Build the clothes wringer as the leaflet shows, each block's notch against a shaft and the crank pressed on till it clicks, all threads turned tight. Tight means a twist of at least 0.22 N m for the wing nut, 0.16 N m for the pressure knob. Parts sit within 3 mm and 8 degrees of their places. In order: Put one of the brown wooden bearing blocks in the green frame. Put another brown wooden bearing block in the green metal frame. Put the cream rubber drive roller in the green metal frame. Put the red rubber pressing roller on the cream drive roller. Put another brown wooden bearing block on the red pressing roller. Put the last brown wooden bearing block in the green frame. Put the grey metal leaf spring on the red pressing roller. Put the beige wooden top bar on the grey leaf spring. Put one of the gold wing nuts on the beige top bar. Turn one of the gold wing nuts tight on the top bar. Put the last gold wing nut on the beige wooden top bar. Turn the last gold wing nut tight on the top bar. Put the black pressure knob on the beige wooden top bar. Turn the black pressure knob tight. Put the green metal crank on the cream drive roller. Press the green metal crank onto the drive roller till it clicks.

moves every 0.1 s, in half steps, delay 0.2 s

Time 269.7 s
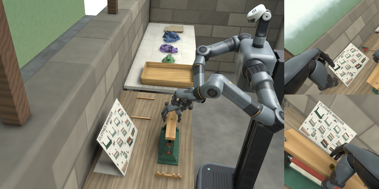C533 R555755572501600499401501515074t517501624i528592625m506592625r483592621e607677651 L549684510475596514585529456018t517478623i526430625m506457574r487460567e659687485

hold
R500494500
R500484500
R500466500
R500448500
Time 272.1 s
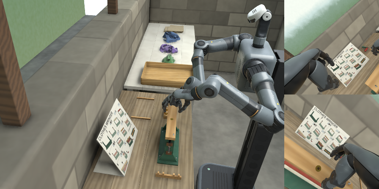C533 R556740580500600499401500515073t517501624i528592625m506592625r483591621e605670661 L547689516476596513587527459026t517483623i526424625m506457574r487460567e659687485

R513484609e521478600 L479552588498492498500
R514486607502500500500e530478598 L481552586498492498500
R514484605502498502500e536476595 L483552586498492498500
R514484607e545474592 L483550588499490496500
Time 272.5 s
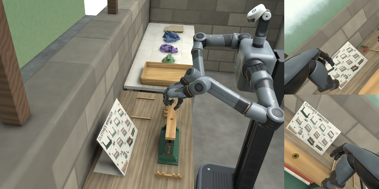C533 R558736604499600499401499514073t517501624i528592625m506592625r483591621e607665684 L542700536478597510590524463027t517484623i526424625m506457574r487460567e654683484

R511482608e554474590 L482546590499490496500e433498511
R511482608502500500500e561474585 L484546593498492498500e429516521
R513484609502498502500e568474579 L486548593498492498500e427536530
R512482606e574472572 L488546591499490496500
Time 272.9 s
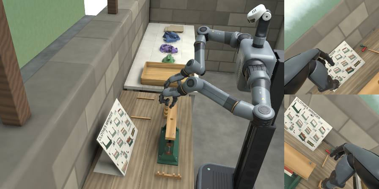C533 R561733627497600499401497513073t517501624i528592625m506592625r483591621e617660704 L539710555481598507593520469027t517484623i526424625m506457574r487460567e642680485

R510480606e580472569 L490544592499490496500
R510480606500500500500e584474559 L490542594499490496500
R510478606e584468549 L491542596499492496500
R507478607502500500500 L495542597499492496500
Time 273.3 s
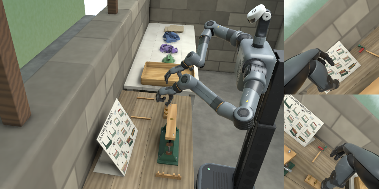C533 R563729650495600500401496512073t517501624i528592625m506592625r483591621e633654721 L537720574484599505596516476027t517484623i526424625m506457574r487460567e626690493

R508474605502498502500 L498542595499492496500
R514472603 L498544591499490496500
R521464600501498504500 L501544590501490496500
R530460596501498504500 L505548591500492498500
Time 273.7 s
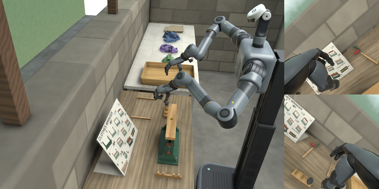C533 R565724673494600500401494511073t517501624i528592625m506592625r483591621e652648730 L535730595488599503598512482027t517484623i526424625m506457574r487460567e612702509

R539458593501498504500 L509552589498492498500
R546458589501498506500 L512554586499492496500
R550456587501498506500 L514556584501494496500
R553456584501496506500 L517558581501494496500
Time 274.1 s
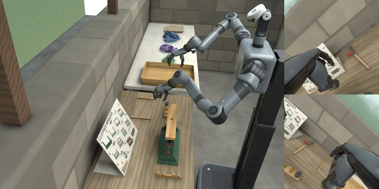C533 R571715693490600500401490509073t517501624i528592625m506592625r483591621e674643733 L537740615491600501599509488027t517484623i526424625m506457574r487460567e606710528

R555454582501496506500 L519560579500494498500e494516570
R558454579501496506500e598494466 L524562576500494498500
R558452579500496508500 L526566572500494498500
R560452579500496508500 L531568569500494498500
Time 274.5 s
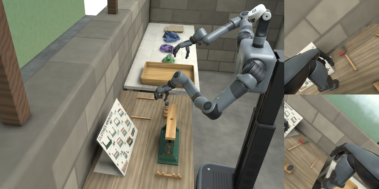C533 R583705712485599500401485506073t517501624i528592625m506592625r483591621e697638729 L540753632494600501600506493027t517484623i526424625m506457574r487460567e604714544

R562454579501498506500 L534568568500494498500
R562454579501498506500e561512461 L534568568500494498500
R560454579501496506500e553524468 L532570565500496498500
R560454577499494506500e544532474 L534570566500496498500
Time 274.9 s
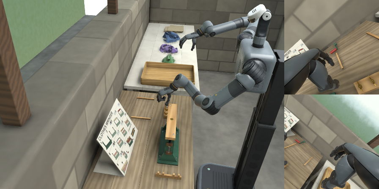C533 R595695729478598500402478504073t517501624i528592625m506592625r483591621e716637720 L547768648496600500600504498027t517484623i526424625m506457574r487460567e606718560

R557458570499496506500e532532480 L533564561502496498500
R546466556499496504500e521528488 L525550550502496498500
R531476539500498502500 L516534532e508486542
R515488517 L507516514e498488520
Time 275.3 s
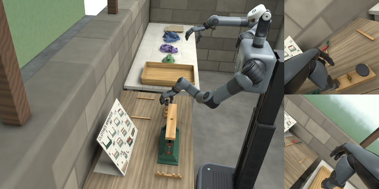C533 R607685745472596499404472501073t517501624i528592625m506592625r483591621e726644713 L554783661498600500600502501027t517484623i526424625m506457574r487460567e611718576

L500504502e497496506
hold
hold
hold
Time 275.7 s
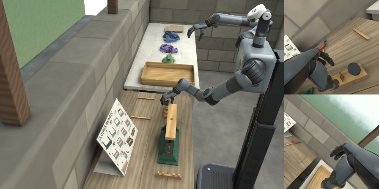C533 R610683748472596499404472500073t517501624i528592625m506592625r483591621e727646712 L555786665498600500600502502027t517484623i526424625m506457574r487460567e612716582

L502500500
L502500500
hold
L500500500
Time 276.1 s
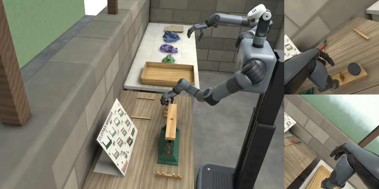C533 R610683748472596499404472500073t517501624i528592625m506592625r483591621e727646712 L556786665498600501600502502027t517484623i526424625m506457574r487460567e612716581

hold
hold
L504508501502500500500
R500500500 L508518502504500501500e498500500
L508528502504500503500e494496501
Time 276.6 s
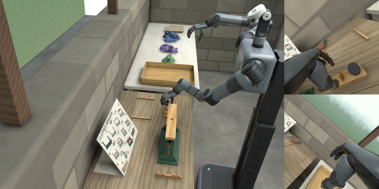C533 R610683748472596499404472500073t517501624i528592625m506592625r483591621e727646712 L556786665498600501600502502027t517484623i526424625m506457574r487460567e612716582

L504530501e493492507
L502528502502502500500e498492510
L500524502e500494510
L500518500e498494510
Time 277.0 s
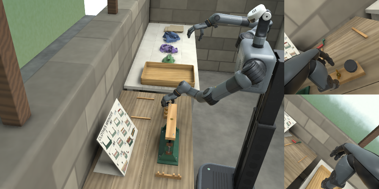C533 R610683748472596499404472500073t517501624i528592625m506592625r483591621e727646712 L557791665497600502600503502027t517484623i526424625m506457574r487460567e612715582

L500510500e496496507
L498504500
hold
hold
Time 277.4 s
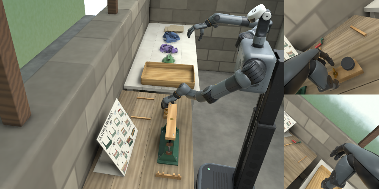C533 R610683748472596499404472500073t517501624i528592625m506592625r483591621e727646712 L557795666497600503600503501027t517484623i526424625m506457574r487460567e612714584

hold
hold
hold
L500500498
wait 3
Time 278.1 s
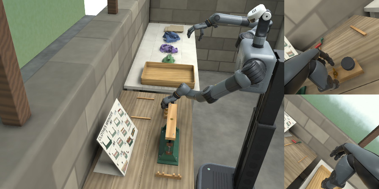C533 R610683748472596499404472500073t517501624i528592625m506592625r483591621e727646712 L557796665497600503600503501027t517484623i526424625m506457574r487460567e611714584

L500502498t500494500i499505500
L501502496t500488500i499510500e492496498
Lt500488500i499511500e492496498
Lt501498500i500502500r500500499
Lt501498499i500503499m500500498r500500497
Lm500500497
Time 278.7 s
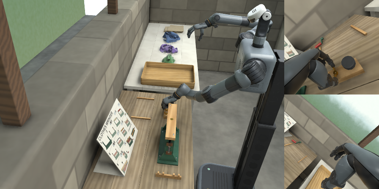C533 R610683748472596499404472500073t517501624i528592625m506592625r483591621e727646712 L557796665497600503600503501016t516476624i526430625m506457574r487460567e611714584

Lt500494499i499506499r500500497
Lm500500497r500500497
L500500500m500500497r500500497
Lm500500497
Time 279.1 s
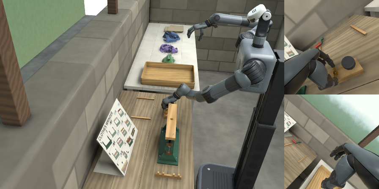C533 R610683748472596499404472500073t517501624i528592625m506592625r483591621e727646712 L557796665497600503600503501016t517477623i526431625m506457572r487459564e611714584

Lr500499498
hold
L500496500
L500492500e489494496
L500490500e483490495
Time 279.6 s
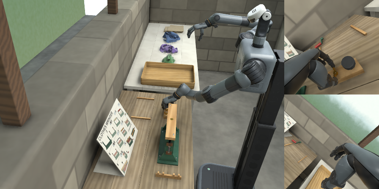C533 R610683748472596499404472500073t517501624i528592625m506592625r483591621e727646712 L557796665497600503600503501016t516476623i526431625m506457568r487459560e611714584

L498486498e483490493
L498480500e482488490
L500474500e480486490
L500468498e480488486
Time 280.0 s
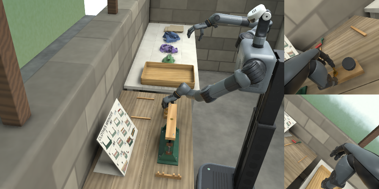C533 R610683748472596499404472500073t517501624i528592625m506592625r483591621e727646712 L557794665497600503600503501016t516476623i526431625m506457568r487458560e608712582

L498462498e481490484
L500466498e484492487
L500472500e488494489
L500484500t502494500m500499499
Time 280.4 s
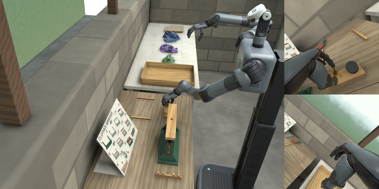C533 R610683748472596499404472500073t517501624i528592625m506592625r483591621e727646712 L557787665497600503600503501016t516476623i526431625m506457568r487458560e603709579

L500494500
hold
hold
L499476484
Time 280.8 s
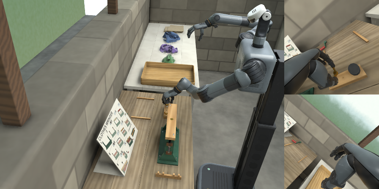C533 R610683748472596499404472500073t517501624i528592625m506592625r483591621e727646712 L557784664497600503600503501016t516476624i526431625m506456568r487458560e602709578

L497450465500502500500
L492430447500504500500
L492416437500504500500e464476415
L494410429500504500500e464468411
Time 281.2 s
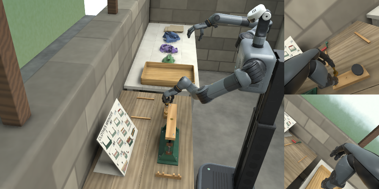C533 R610683749472596499404472500073t517501624i528592625m506592625r483591621e727646712 L557778661497600503600503500016t517476624i526431625m506456567r487458560e599708572

L492410427498506500500
L492414425498506500500
L493420419498506500500
L491426413498508498500e497460404
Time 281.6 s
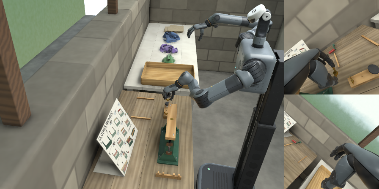C533 R610683748472596499404472500073t517501624i528592625m506592625r483591621e727646712 L555760647497600504600504497016t517476624i526431625m506456567r487458560e592702553

L490432406500510498500e503452401
L491444400500510500500e515452395
L492456395498510500500e527452393
L491470390498512500500e542448392
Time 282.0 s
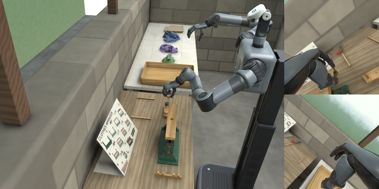C533 R610683748472596499404472500073t517501624i528592625m506592625r483591621e727646712 L553744628497600504600503491016t517476624i526431625m506456567r487458560e591694533

L492484386500514500500e555442395
L492500386500514500500e564440403
L492510386500514498500e568434414
L492516386500514498500
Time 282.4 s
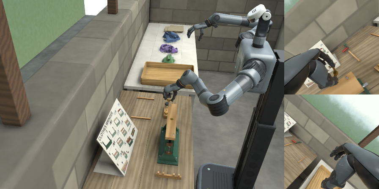C533 R610683748472596499404472500073t517501624i528592625m506592625r483591621e727646712 L551737605497600504598504482016t517476624i526431625m506456567r487458560e600683510

L494516387500514500500
L498516387500514500500
L500514386500512500500
L502514386500512500500
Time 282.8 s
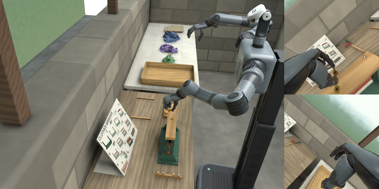C533 R610683748472596499404472500073t517501624i528592625m506592625r483591621e727646712 L550740581498600505596504471016t517476624i526431625m506456567r487458560e615668493

L506512387500512500500
L510512386500512500500
L513512391500512500500
L511508413500508500500
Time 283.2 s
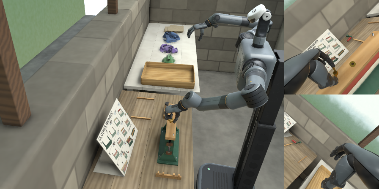C533 R610683748472596499404472500073t517501624i528592625m506592625r483591621e727646712 L550743556498600505593504463016t517476624i526431625m506456567r487458560e629652487

L508506438500506500500
L505504466
hold
hold
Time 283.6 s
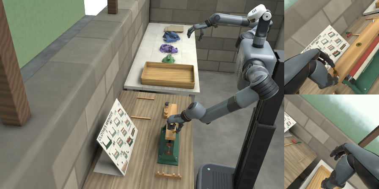C533 R610683748472596499404472500073t517501624i528592625m506592625r483591621e727646712 L552745537498600505590504456016t517476624i526431625m506456567r487458560e635643487

hold
hold
hold
L500500502500500498500
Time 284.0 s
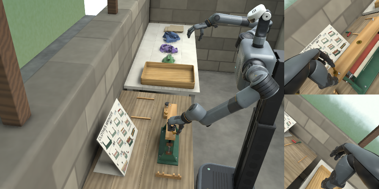C533 R610683748472596499404472500073t517501624i528592625m506592625r483591621e727646712 L553745535498600505590504456016t517476624i526431625m506456567r487458560e635642487

L499500506501500496500
L499500506499500496500
L501502504499500496500
hold
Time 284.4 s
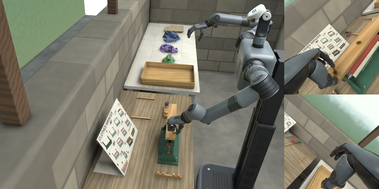C533 R610683748472596499404472500073t517501624i528592625m506592625r483591621e727646712 L552745536500600505590503456016t517476624i526431625m506456567r487458560e635643487

L500500502
hold
hold
hold
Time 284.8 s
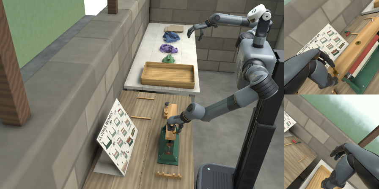C533 R610683748472596499404472500073t517501624i528592625m506592625r483591621e727646712 L552745537501600505590501456016t517476624i526431625m506456567r487458560e635643487

L500502500
L498504498498502500500
L498506498
L500508500500500502500
L500510500
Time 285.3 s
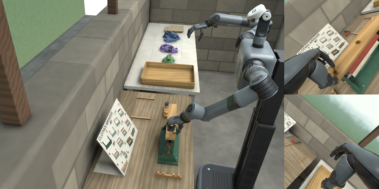C533 R610683748472596499404472500073t517501624i528592625m506592625r483591621e727646712 L552746536501600504590501455016t517476624i526431625m506456567r487458560e634643487

L500510500
L500506500
L500504500
L500500500
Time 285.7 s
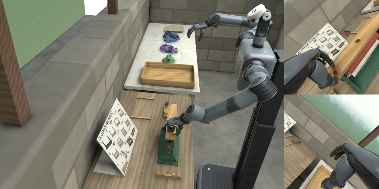C533 R610683748472596499404472500073t517501624i528592625m506592625r483591621e727646712 L552748537500600504590502456016t517476624i526431625m506456567r487458560e634645487

hold
hold
hold
Lt500494498
hold
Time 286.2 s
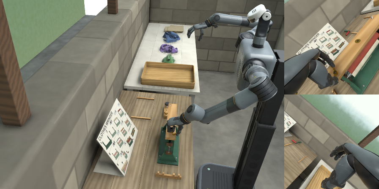C533 R610683748472596499404472500073t517501624i528592625m506592625r483591621e727646712 L552748537500600504590502456016t516476624i526431625m506456567r487458560e634645487

Lt500497499i500503499
Lt501500500i500501500
Lt501501501i500499500
Lt500502500i500498500
Lt500502500i500498500
Lt500503500i500497500
Lt500507500i500493500m500500502r500501502
Lt500511500i501489500m500501505r500501504
Li501492500m500500505r500501505
Lm500500505r500500504
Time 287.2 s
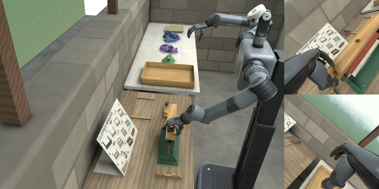C533 R610683748472596499404472500073t517501624i528592625m506592625r483591621e727646712 L552748537500600504590502456023t516480624i526426625m506456568r487459560e634645487

Lr500500503
hold
L499500494m500500501
L502500478t501500500
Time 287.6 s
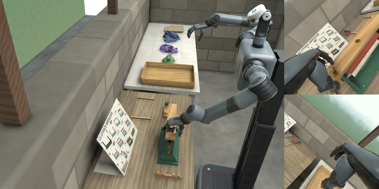C533 R610683748472596499404472500073t517501624i528592625m506592625r483591621e727646712 L552748537500600504590502456036t516489624i527418625m506456574r487460566e634645487

L504500468
L509502473
L509500483
L514502491
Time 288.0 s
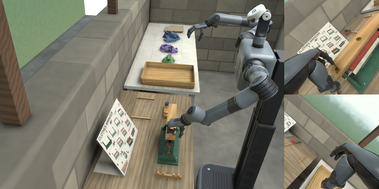C533 R610683748472596499404472500073t517501624i528592625m506592625r483591621e727646712 L552748533500600504590502456036t517490624i527418625m506456575r487460566e635644487

L515502507
L514502523
L517502526
L522500521
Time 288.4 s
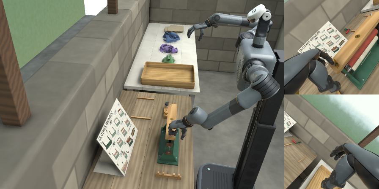C533 R610683748472596499404472500073t517501624i528592625m506592625r483591621e727646712 L555748531501600504590501456036t517490624i527418625m506456575r487460566e636642487

L522498512
L520498504
L518500500i500503500
L517500495e513502494
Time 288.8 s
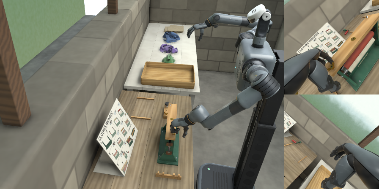C533 R610683748472596499404472500073t517501624i528592625m506592625r483591621e727646712 L559748535501600503590501456037t517490624i527416625m506456575r487460566e636641488

L514500489i500505500e520506492
L515500487e522506494
L518502483i500506500e526506493
L513502476i500507500e526510493
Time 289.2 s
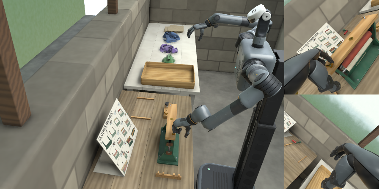C533 R610683748472596499404472500073t517501624i528592625m506592625r483591621e727646712 L561748534501600503590501456038t517490624i527415625m506456575r487460566e638641487

L506504471i499508499
L492504468
L479504471i500506499
L471502482i500502500
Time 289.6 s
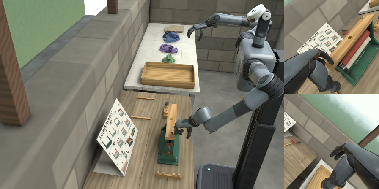C533 R610683749472596499404472500073t517501624i528592625m506592625r483591621e727646712 L563748531501600504589501455036t517490624i527418625m506456575r487460566e642642486

L467502493
L470502508i500496501
L476502520i501494501
L489502526i501492501
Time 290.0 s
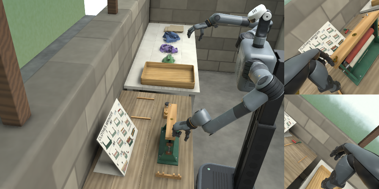C533 R610683748472596499404472500073t517501624i528592625m506592625r483591621e727646712 L559748528501600504589501455032t517489624i526426624m506456575r487460566e640643487

R500500502 L498502530i501491501
L510500531i501491501
L523500527i501494500e509498496
L530498514e527502495
